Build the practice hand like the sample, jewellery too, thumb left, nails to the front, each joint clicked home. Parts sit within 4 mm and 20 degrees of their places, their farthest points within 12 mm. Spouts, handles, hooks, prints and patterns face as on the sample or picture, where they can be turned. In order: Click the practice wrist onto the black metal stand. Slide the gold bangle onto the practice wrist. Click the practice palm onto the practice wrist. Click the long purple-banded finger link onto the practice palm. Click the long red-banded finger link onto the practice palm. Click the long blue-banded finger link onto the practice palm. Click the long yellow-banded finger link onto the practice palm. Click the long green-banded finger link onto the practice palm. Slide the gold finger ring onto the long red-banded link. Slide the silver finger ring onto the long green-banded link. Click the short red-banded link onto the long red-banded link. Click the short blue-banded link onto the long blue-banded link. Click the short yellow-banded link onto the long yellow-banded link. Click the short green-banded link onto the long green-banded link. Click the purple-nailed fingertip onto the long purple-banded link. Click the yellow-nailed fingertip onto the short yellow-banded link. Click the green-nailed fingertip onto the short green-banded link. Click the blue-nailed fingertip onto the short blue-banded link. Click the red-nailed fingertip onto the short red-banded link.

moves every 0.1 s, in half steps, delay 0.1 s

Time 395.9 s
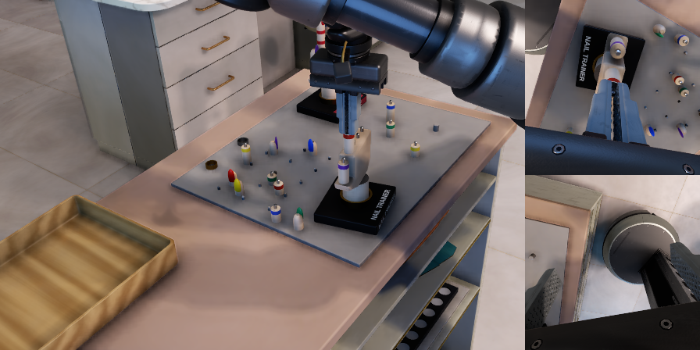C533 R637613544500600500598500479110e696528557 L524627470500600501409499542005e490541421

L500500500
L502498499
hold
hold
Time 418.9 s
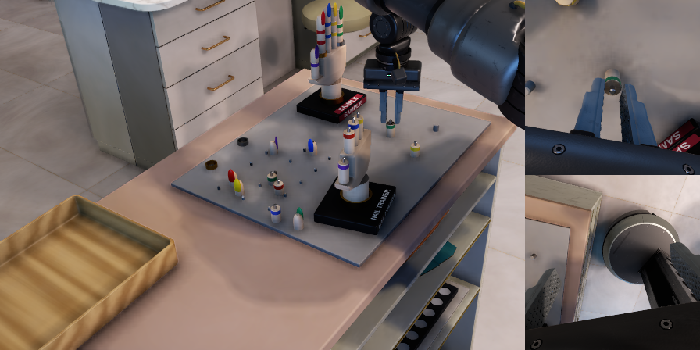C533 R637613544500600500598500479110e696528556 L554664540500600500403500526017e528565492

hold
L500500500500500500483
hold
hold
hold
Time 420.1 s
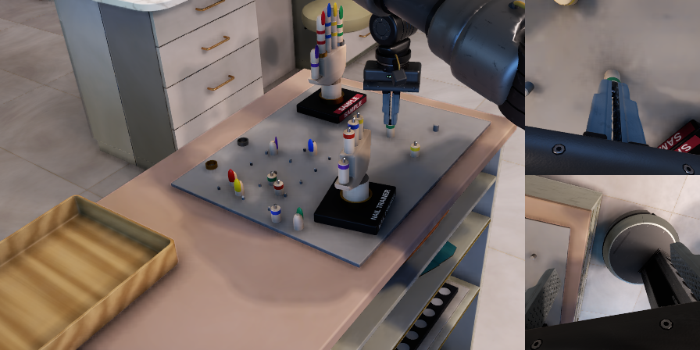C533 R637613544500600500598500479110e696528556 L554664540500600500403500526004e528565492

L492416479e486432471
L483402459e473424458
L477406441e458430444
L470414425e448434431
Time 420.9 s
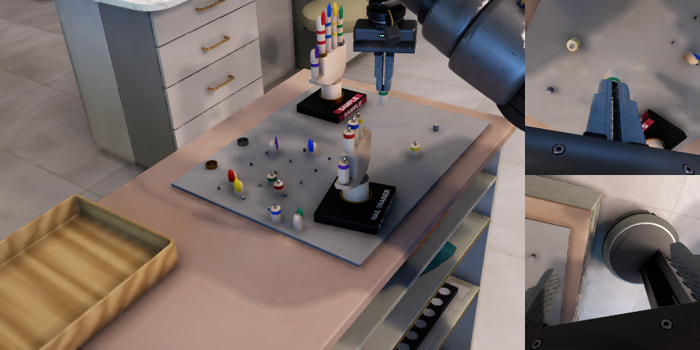C533 R637613544500600500598500479110e696528556 L545634521500600501403499526004e514542472

L458458397
L458462397e451474401
L459466403e459476403
L466470418
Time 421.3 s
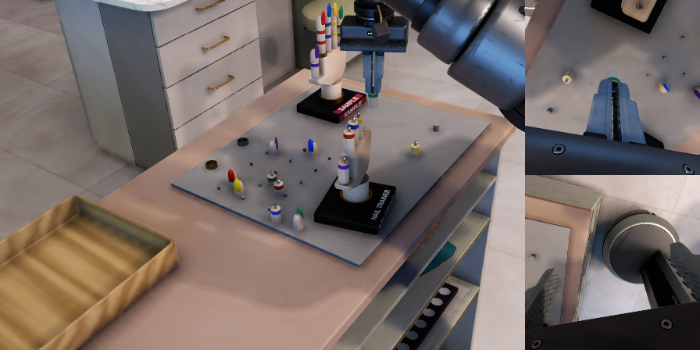C533 R637613544500600500598500479110e696528556 L538626501500600501404500526004e503536453

L473476435
L484484456
L488492472
L495496487
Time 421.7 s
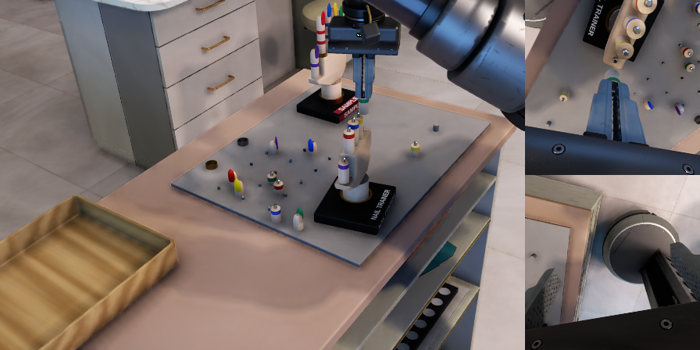C533 R637613544500600500598500479110e696528557 L532621487500600501403500526004e498534439

hold
hold
hold
L500516500
L500530500
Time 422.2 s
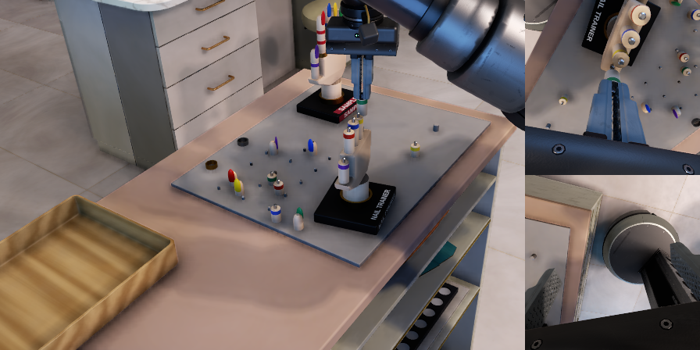C533 R637613544500600500598500479110e696528556 L531620486500600500403500526004e497534437

L500534500
L500524500
L500518500
L500514500
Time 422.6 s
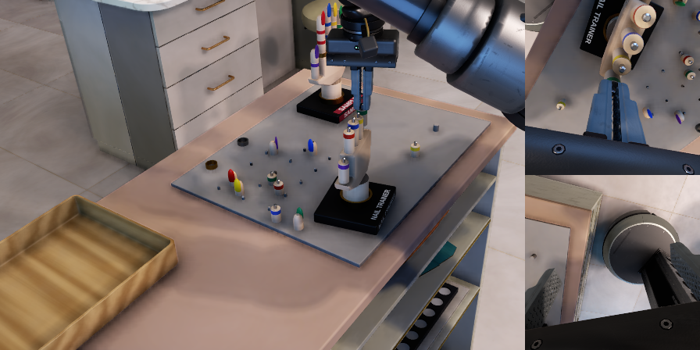C533 R637613544500600500598500479110e696528556 L531626486500600500403500526004e496537439

L500512500
L500512500
L500508500
hold
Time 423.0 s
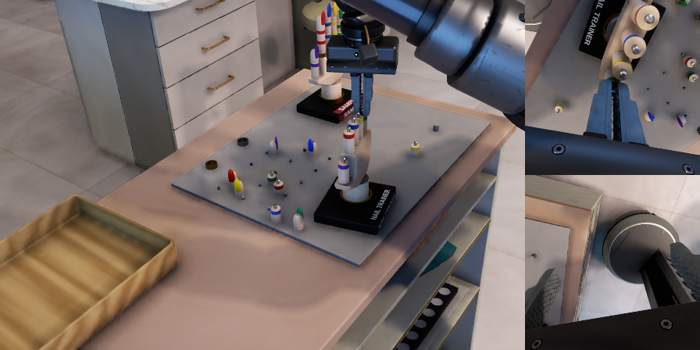C533 R637613544500600500598500479110e696528556 L531628486500600500403500526004e495539440

hold
L498512501
L497520502
L495526503
L495530503
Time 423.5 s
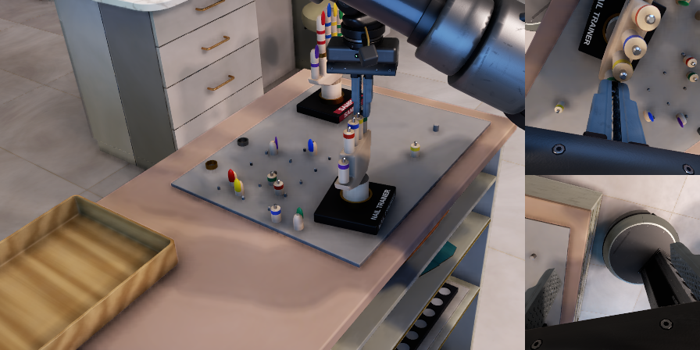C533 R637613544500600500598500479110e696528557 L531629486500600500403499526004e495539440

L494532501
hold
hold
L496518500e502502503
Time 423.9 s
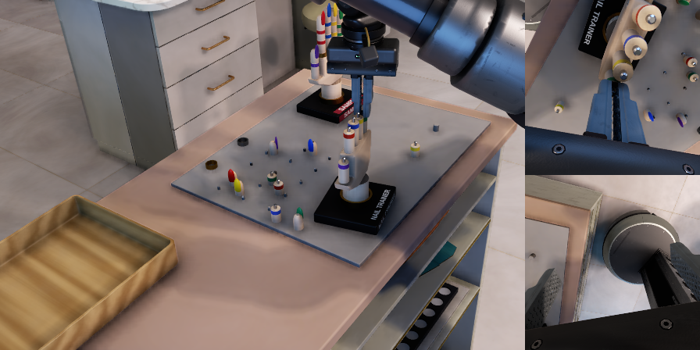C533 R637613544500600500598500479110e696528557 L531629486499600501403499526004e495540440

L497506499
L500500500
L502498499
hold
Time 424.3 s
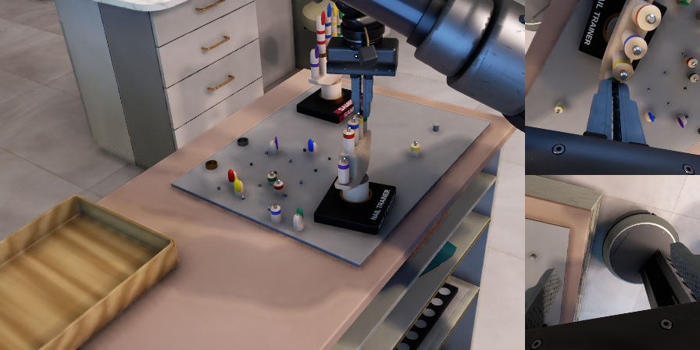C533 R637613544500600500598500479110e696528556 L531629486500600500403500526004e496539440

hold
hold
L500498500
hold
L500498500500500500510
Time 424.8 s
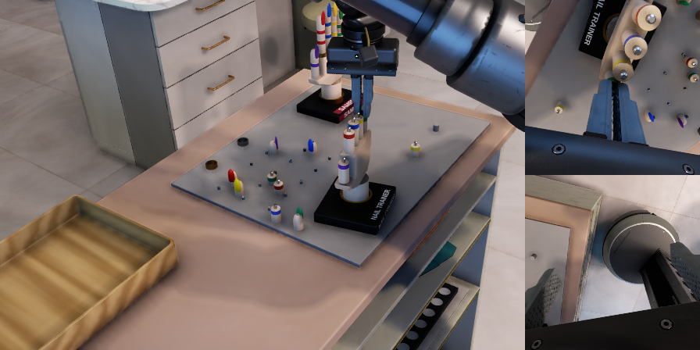C533 R637613544500600500598500479110e696528556 L531629486500600500403500526004e496539440

hold
hold
hold
L500492500
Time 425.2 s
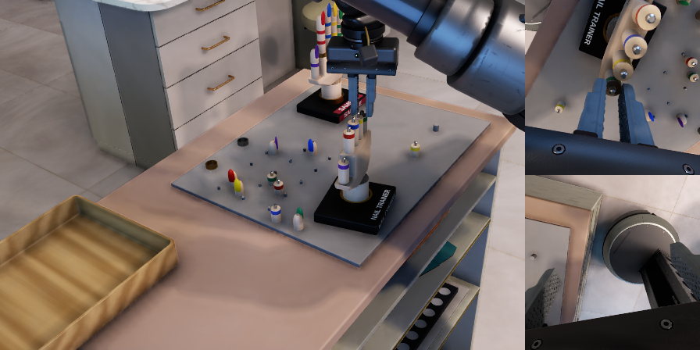C533 R637613544500600500598500479110e696528556 L531629486500600500403500526014e496539440

L500478500
L483470507
L455474522502500499500
L426492536503500498520
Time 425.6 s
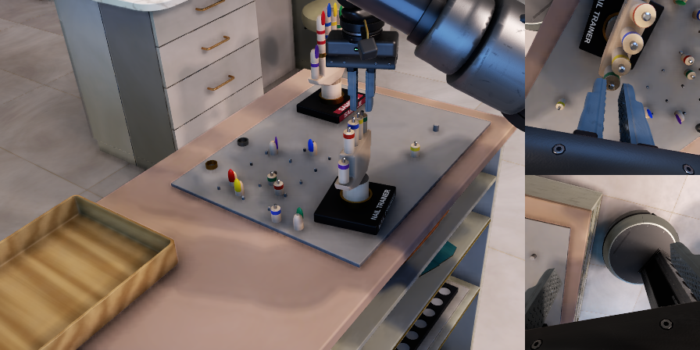C533 R637613544500600500598500479110e696528556 L530625486500600500403500526014e496537439

L406516546503500498500e484524493
L397532549504500500500e486528504
L394536553504500500500e488530512
L396536552504500500500e491534519
